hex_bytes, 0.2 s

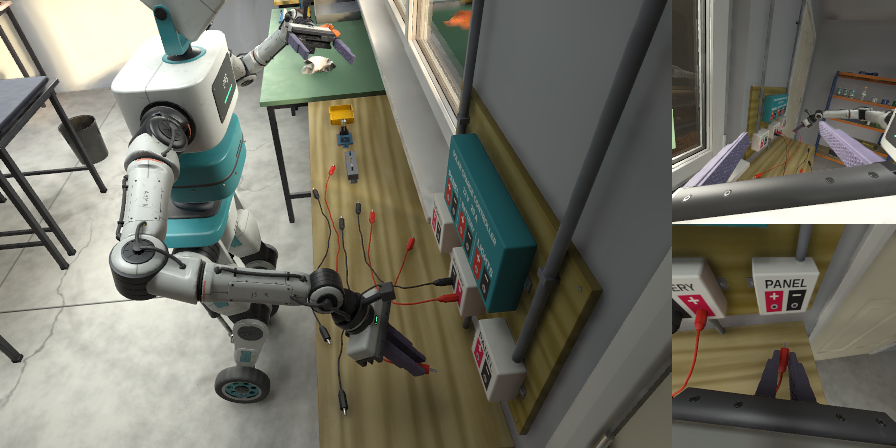R 98 797 446, 62 77 -12, -21 2 -98, 16. L -56 491 1200, 39 7 -92, -87 -32 -39, 128. Base. Camera 948, -5 68 73, 100 7 0

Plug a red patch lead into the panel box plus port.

9677A68799227FA65CFFF800800800800800800000800800800
